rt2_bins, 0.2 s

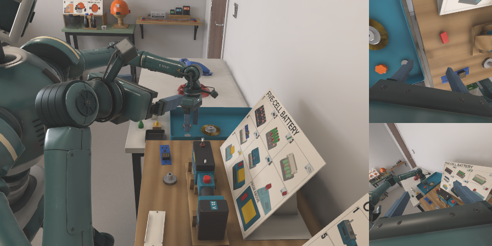R 358 -85 1277, 48 84 -26, 85 -52 -12, 110. L 487 368 921, 0 -20 -98, -42 -89 18, 82. Base. Camera 390 -604 1511, 6 86 -51, 100 -5 4

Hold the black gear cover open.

0 128 128 128 128 128 128 0 131 90 147 113 115 82 64 128 128 128
